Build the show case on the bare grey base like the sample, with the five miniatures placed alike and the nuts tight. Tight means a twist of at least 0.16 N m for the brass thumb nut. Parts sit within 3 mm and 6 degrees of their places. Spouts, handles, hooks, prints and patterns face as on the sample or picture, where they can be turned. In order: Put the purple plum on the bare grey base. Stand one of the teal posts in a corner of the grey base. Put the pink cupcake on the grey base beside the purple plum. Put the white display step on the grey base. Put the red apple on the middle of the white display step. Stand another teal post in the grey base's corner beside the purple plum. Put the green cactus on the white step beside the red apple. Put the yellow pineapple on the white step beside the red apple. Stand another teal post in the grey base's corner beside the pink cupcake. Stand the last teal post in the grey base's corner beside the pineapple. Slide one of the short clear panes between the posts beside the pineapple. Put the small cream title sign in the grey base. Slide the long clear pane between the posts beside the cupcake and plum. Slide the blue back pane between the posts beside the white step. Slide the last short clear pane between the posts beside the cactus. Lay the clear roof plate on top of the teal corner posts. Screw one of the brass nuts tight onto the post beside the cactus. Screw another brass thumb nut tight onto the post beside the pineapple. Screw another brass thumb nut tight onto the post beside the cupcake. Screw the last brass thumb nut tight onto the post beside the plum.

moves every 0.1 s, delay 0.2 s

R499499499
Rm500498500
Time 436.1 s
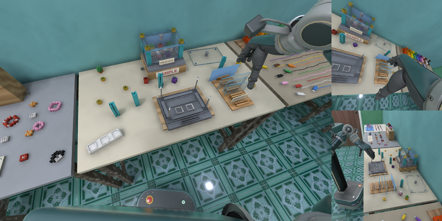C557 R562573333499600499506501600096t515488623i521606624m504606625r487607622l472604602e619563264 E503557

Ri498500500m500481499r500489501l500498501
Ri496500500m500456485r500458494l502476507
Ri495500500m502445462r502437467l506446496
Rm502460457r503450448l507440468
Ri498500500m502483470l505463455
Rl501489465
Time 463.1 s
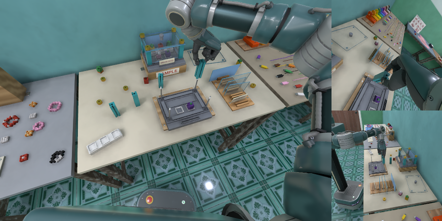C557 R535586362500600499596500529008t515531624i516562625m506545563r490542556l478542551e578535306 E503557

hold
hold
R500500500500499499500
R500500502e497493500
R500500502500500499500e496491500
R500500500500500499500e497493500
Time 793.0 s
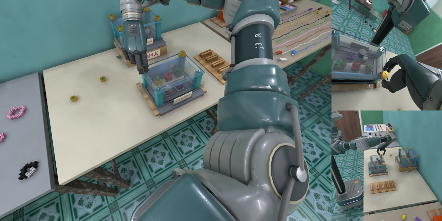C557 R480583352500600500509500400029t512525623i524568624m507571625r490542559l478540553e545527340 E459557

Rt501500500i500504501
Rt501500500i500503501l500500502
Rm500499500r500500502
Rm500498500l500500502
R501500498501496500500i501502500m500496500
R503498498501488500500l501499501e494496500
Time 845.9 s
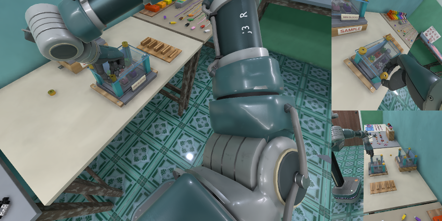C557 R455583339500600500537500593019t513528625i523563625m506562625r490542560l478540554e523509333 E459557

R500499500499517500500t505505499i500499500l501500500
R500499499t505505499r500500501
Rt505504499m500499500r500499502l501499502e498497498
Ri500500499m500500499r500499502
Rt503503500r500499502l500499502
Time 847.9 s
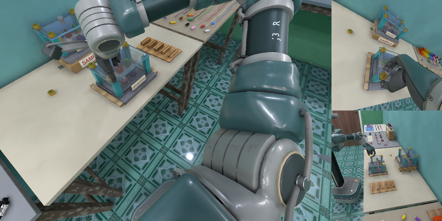C557 R454582339501600500443501582032t515523624i524570625m506570625r491539564l479539558e549517335 E459557

R499500499500460500500
R499500499500460500500
R500499499500460501500e501529507
R501499499500459500500e496534510
R502501500500455500500e484533512
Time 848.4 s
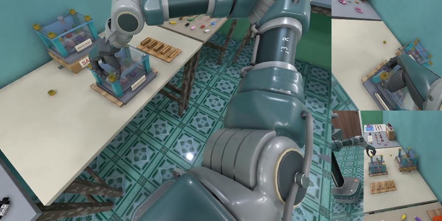C557 R454582339501600500401501516032t515523624i524570625m506570625r491540565l478539560e560528336 E459557

R500500499501450500500
R500500499501448500500
R499499498500447500500
R500499498500446500500
R500499499500446500500e452499505
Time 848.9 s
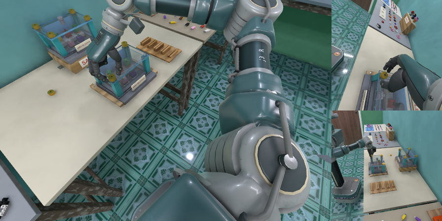C557 R454582339500600500423500436032t515523624i524570625m506570625r491540565l478539560e550541341 E459557

R500500499501446500500e450494502
R500500499502446500500e452493499
R500500499501446499500e455492496
R500500499501446499500e460480492
R500500499502447499500e466462487
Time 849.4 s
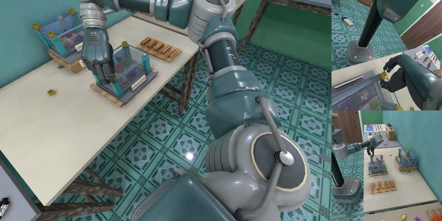C557 R455582339499600499513499401032t515523624i524570625m506570625r491540565l478539560e526540344 E459557

R501499499502450500500e473456484
R501499499501457500500e480465485
R500501500501465500500e487478489
R500502500501476500500
R500502499500486499500
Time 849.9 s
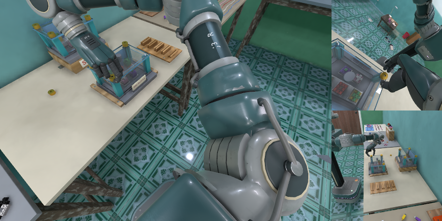C557 R455582339500600500587500451032t515523624i524570625m506570625r491540565l478539560e510524338 E459557

hold
hold
hold
Rt500505500i500494500m500494500
Rt500510500i500490500m500490500
Rt501507499i500497499m500497499l500500499
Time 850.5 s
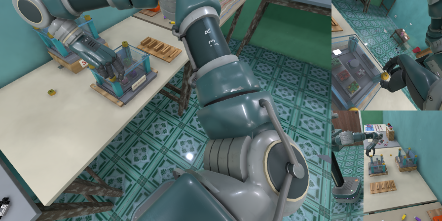C557 R455583339500600500596500474032t515523624i524570625m506570625r491540565l478539560e508522336 E459557

R500501499t501509498i499497499m500497499r499500498l501500498
R500501499t501511497i499496499m500495498r499500497l501500497
Rt501511497m500494498r500500497
Rt501511498i500494499m499493498r500500497l500500498
Rt501512497l500501498
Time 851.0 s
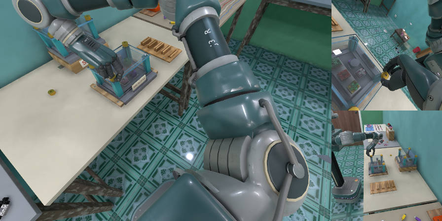C557 R455583339500600500596500473019t515530624i523563625m506564625r490540564l479539558e508522336 E459557

R500500498500503500500t501514496r500501498
R500500498500506500500t501516496i499494498m500492497r500501498l500501498
R500500499500510500500t501516495
R500500498500513500500t502517495i499493498m500491497e501501501
R500500498500515500500t503518494m500490496r500501499
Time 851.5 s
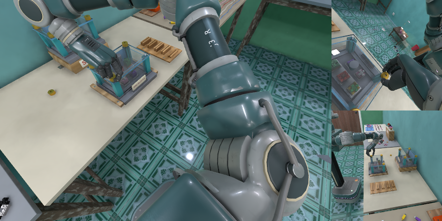C557 R455583339500600500595500468017t514530624i524561625m506563625r490541560l478540554e508522336 E459557

R500500498500516500500t504519494i498492498l500501499
R500500498500516500500t505520493i498492497m499489495r500501498
R500500498500516500500t506521493i498492497m499488495l500501499
R500500498500516500500t507522493i498491497e504500501
R499500498500516500500t509523492m499487495l501500499
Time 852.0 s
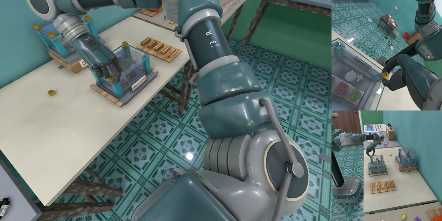C557 R455583339500600500582500443016t511531624i524560625m506564625r490542558l478541553e510523337 E459557

R499500497500516500500t510525491m499487494r500501499
R499500497500515500500
R499500497500514500500t512525491i498491496m499486494r499501499l500500499
R499500497500513501500
R499500497500511501500
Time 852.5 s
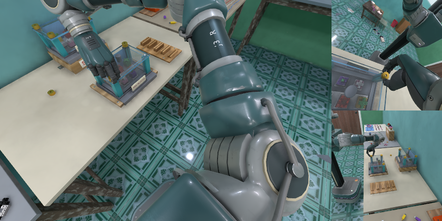C557 R455583339501600500562500422015t509531624i524560625m506564625r490543557l479541552e513524338 E459557

R498500497500508500500t514525491r500500499e503499500
R498500497500505500500
hold
Rt515525491
R499500498500501500500
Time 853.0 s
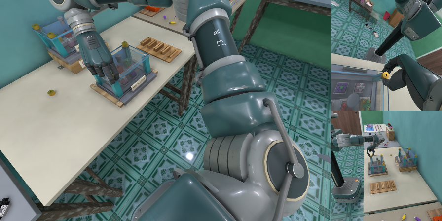C557 R455584339500600500551500414015t510531624i524560624m506564625r490543556l478541551e515524338 E459557

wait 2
Rt508513496i499495498m500493497
Rt499500500i500499500m500499500
Rt500499500i500501500m500501500
Rt501498500i500502500m500501500
Rt501498500i499502500m500502500
Rt501497500i499503500m500503500
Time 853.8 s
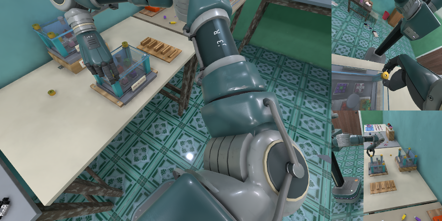C557 R455583339500600500550500413019t509530624i525561625m506565625r490543556l478541551e516524338 E459557

Rt503493500i499507500m500507500r500498503l500500502
Rt505492501i499508501m500507500r500497504l500499503
Rt505493501m500506500r500498506l501498506
Rt505496501i500501501m500501500
Ri500499500m500498500l500500503
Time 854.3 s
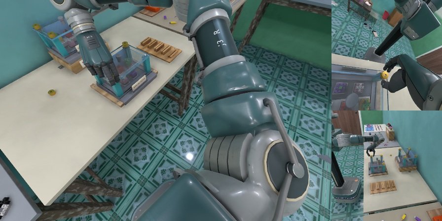C557 R455583339500600500550500413033t513524624i524570625m507572625r490541559l478541553e516524339 E459557

Rm500497500r500500502l500500502
Rr500500502
Rt501500500r500500502
Rr500500502l501500501
R501500499500496500500
R501498499500488500500t501501500
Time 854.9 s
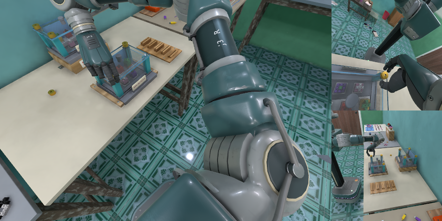C557 R455583339500600500550500413034t516521624i523570626m506570625r490540565l478539558e516524339 E459557

R501498499500477500500t500501500e488497496
R500498499501466500500
R500498499501461500500t498501500
R500499499500463500500e489498496
R500500499500472499500t499501500
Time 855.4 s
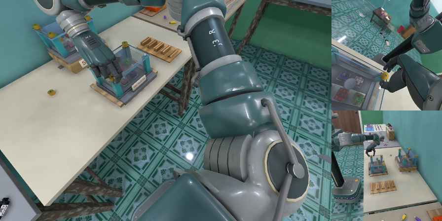C557 R455583339499600500580500440033t516522624i523570626m506570625r490540566l479539559e512522337 E459557

R500501499501482499500
R500502498500491500500
R500501499500497500500
R500500499
hold
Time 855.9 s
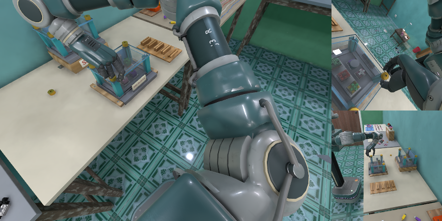C557 R455583339500600500596500474032t515523624i523570626m506570625r490540566l479539559e509522336 E459557

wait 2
R500500498t500503500i500497500m500497500
R500500497t500508500i500495500m500492500
Rt500510500i500495500
Rt500505500i500500499m500495500
Rt500505499i500496499m500498499
R500501499500501500500t501515495i499492498m499493497r500500498l500500499
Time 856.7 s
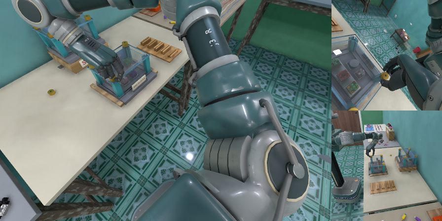C557 R455583339500600500596500474023t515528625i524567626m506564625r490540566l479539559e509522336 E459557

R500501499500505500500t502526490i498487496m499488494r500500497l500500497
R501500499500508500500t503528489i498488496m499487494
R501500498500511500500t503528489i499488496m500486494r500500497l501500497e500501501
R500500498500513500500t504527489r500500497
R500500498500515500500t505527489l501501498
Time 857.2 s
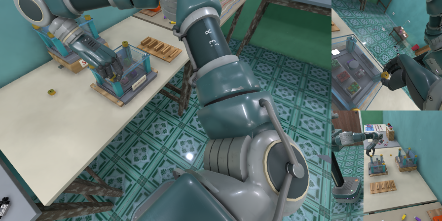C557 R455583339500600500595500468016t514531624i523562624m506563625r490540563l479540557e509522336 E459557

R500500498500516500500t506527489m499485493r500501497l500500498
R500500498500517500500e503501501
R500500498500517500500t509527489m498484493r500501497l500500498
R500500498500515500500
R499500498500514500500t512527489i497492497r500501498l500501498
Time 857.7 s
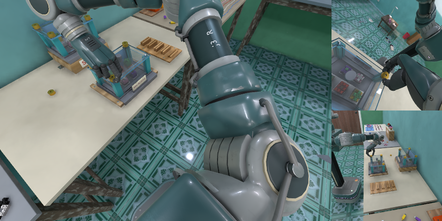C557 R455583339500600500582500443016t510531624i524560624m508564625r490541559l479540554e510523337 E459557

R499500497500511500500
R499500497500508500500t513526490r500501499l500501499
hold
hold
Rt514527489r499501499l500501500
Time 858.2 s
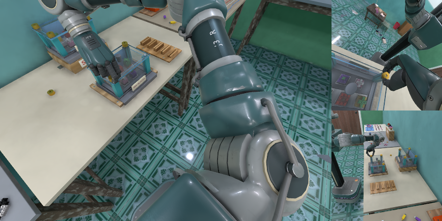C557 R455583339501600500568499426016t510531624i523559624m507564625r490542556l478541551e513523338 E459557

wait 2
Rt507514496i499495499m499491497
Rt499500500i500499500m500499500r501500500l500499500
Rt499499500i500500499m500501500
Rt499499500i500501500m500502500
Rt500498500i499502500m500502500
Rt500497500i499502500m500503500
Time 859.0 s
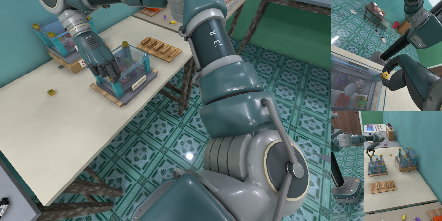C557 R455583339500600500567500425019t511529624i524562624m507565625r490543556l478541551e513523338 E459557

Rt501493500i500507500m500506500r500498504l500500502
Rt503492501i500509501m500507500l501499503
Rt504493501i500506501m500505500r500497504l501498506
Ri500501501m500499500r499499505
Rt503496500i500499500l500500503
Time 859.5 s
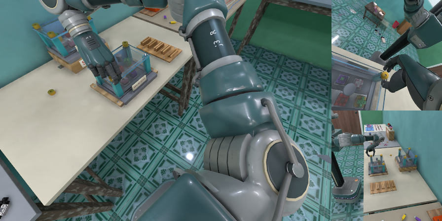C557 R455583339500600500567500425032t513524624i524570625m507572625r491541559l478540553e513524338 E459557

Rt503497500r500501503l500500502
Rt502498500r500500502
Rt502500500r500500502l501500501
Rr500500502l501500501
R500499499500496500500t501501501
R501498499500489500500e495497498
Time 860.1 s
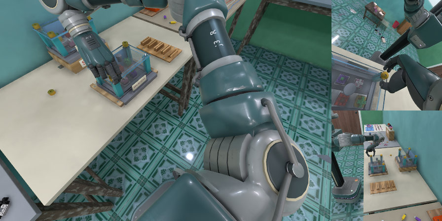C557 R455583339500600500567500426034t516521624i524570625m507570625r490540565l479539559e513523338 E459557

R501497499500484500500t499502500
R500497499500484500500
R500499499500481500500
R500500498501474500500t499501500e492497497
R500501498501474500500
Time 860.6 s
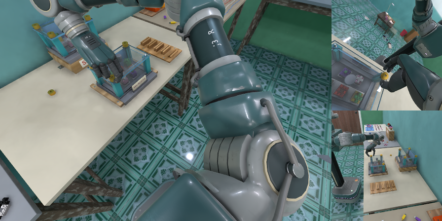C557 R455582339500600500582500443032t516523624i524570625m507570625r490540566l479539559e511523337 E459557

R500501498500482500500
R500502499500491500500
hold
hold
Rt500503500i500498500m500497500
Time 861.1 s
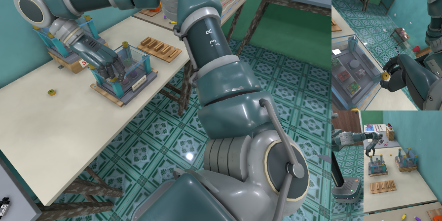C557 R455583339500600500596500473031t515524624i524570625m507570625r490540566l479539559e509522336 E459557

Rt500508500i500492500m500492500
R499500499t500505500i500490500
Rt500505500i500500499m500495500
Rt500505499i500498499m500498499
Rt501515495i499494498m499492496r500500498l500500498
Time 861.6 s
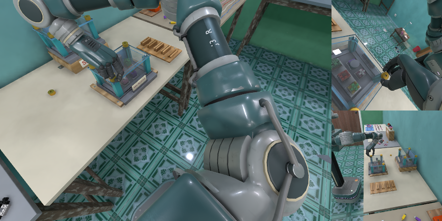C557 R455583339500600500596500472020t515529625i524563625m507565626r490540566l479539559e509522336 E459557

Rt502525490i498487496m499487494r500500497
Rt503528489i498488496m499485493r500500497l501500497
Ri498488496r500500497
Rt502519494i499492498m500488496r500500497l501501498
Rt502518494i499493498m500489496r500500497l500500498
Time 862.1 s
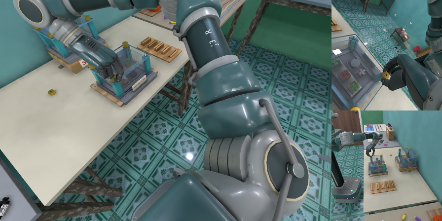C557 R455583339500600500596500472016t515532624i523561624m506564625r490540563l479539557e509522336 E459557

Rr500500497l500500498
R500500498500501500500l500500498
R500500498500505500500r500501497l500501498
R500500499500508500500e499498499
R500500498500511500500t502522492i498491497m499488495l500501498
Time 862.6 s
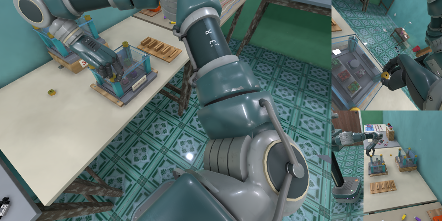C557 R455583339500600500596500471016t515531624i524561625m506564625r490540559l479540553e509522336 E459557

R500500498500514500500t504525491i498490497m499486494r499501499
R500500498500516500500t505527489i498489496m499485493l500501499
R500500497500517500500r499501499
R499500497500517500500r500502499
R499500497500516500500
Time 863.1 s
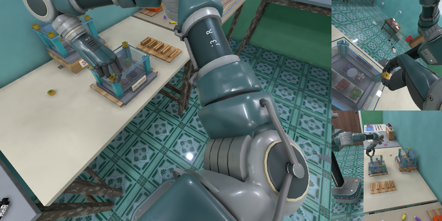C557 R455583339500600500586500449015t513531624i523559624m506564625r490541557l478541551e510522336 E459557

R499500497500516500500e504500501
R499500496500516500500
R498500496500515501500t511527490i498493498m499483493
R498500496500515501500t512525490i499494498m499484493
R498500496500514500500
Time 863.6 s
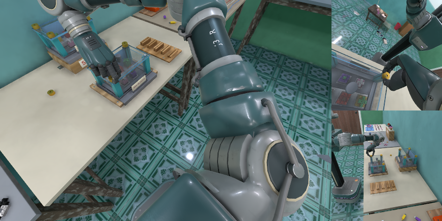C557 R455583339501600500568500427014t509532623i523557624m506565625r490543556l478542551e512523337 E459557

R497500496500512500500t513523492i499496498m499485494
R497500497500510501500t514523492
R498500497500508501500i498495498
Rm500484494
Rt514524491i497494498m500484493
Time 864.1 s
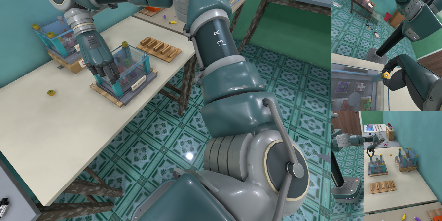C557 R455583339500600500551500414014t510532623i524558624m506565625r490543556l478542551e515524338 E459557

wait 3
Rt507512497i499496499m499491497
Rt500501500i500499500m500499500
Rt500499500i500501500m500501500
Rt501499500i500502500m500502500
Rt501498500i500503500m500502500
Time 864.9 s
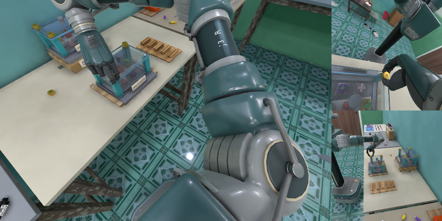C557 R455583339500600500550500413016t510531624i524558624m506565625r490543556l478542551e516524339 E459557

Rt501497500i499503500m500502500
Rt502493500i499507500m500506500r500498504l500499503
Rt503492500i499508500m500507500r500499503
Rt504492500i499508500m500506500r500498507l501498506
Rt504495501i500503501m500502500
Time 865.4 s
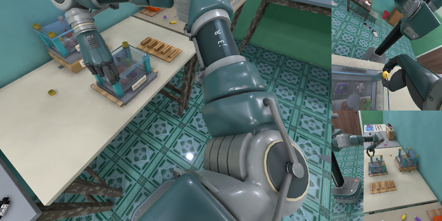C557 R455583339500600500549500413024t511528624i524564625m507569625r490542557l478541552e516524339 E459557

Rt503497501i500500501m500497500r500500504l500500503
Rm500496500r500500502l500500502
Rt502499501r500500502
Rt502500501
Rt501501500l500500501
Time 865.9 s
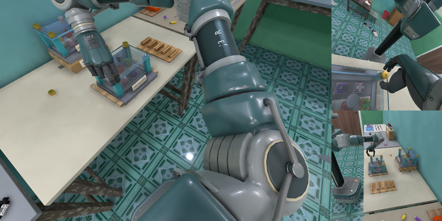C557 R455583339500600500549500413036t516521624i524571626m507572625r490541564l478540558e517524339 E459557

R500495499500501500500t501501500e499495498
R500486499t501501500
R493478499500505500500t499502500
R482476499500513500500r500499501
R474484501500518500500
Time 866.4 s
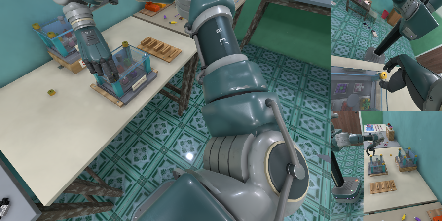C557 R455579339500600500548500412034t517522625i524570626m507571625r490541565l478539559e517522338 E459557

R470496502500518500500
R470505502500518500500
R471507501500519500500
R474506501500519500500
R475505501500519500500e489516502
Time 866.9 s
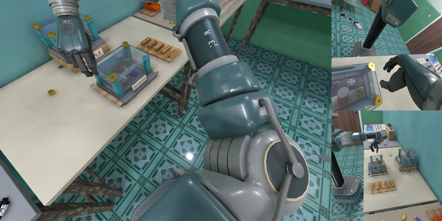C557 R440576340500600500517500401032t515523625i524570626m507571625r490540566l478539559e509523336 E459557

R476505501500519501500e491519504
R477506502500519501500e494515502
R477505501501518500500e493516501
R477505501501518500500e492516501
R477506501500519500500
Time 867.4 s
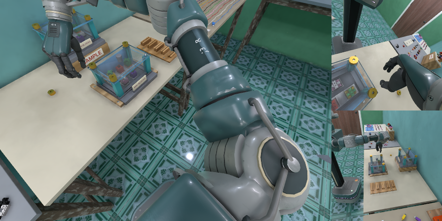C557 R427579342500600500481500402032t515523625i524570626m507571625r490540566l478539559e503529337 E459557

R477505501500519501500
R478504500501519501500
R478505500501519500500
R478505501500518500500
R477506501500518500500
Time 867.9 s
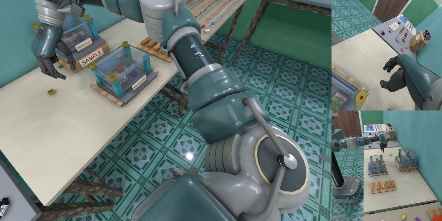C557 R415581343500600500448500414032t515523625i524570626m507571625r490540566l478539559e500534337 E459557

R476506501500519501500
R476505501500519501500e491498496
R476505501500518500500
R475505501501518500500
R473507501501519500500
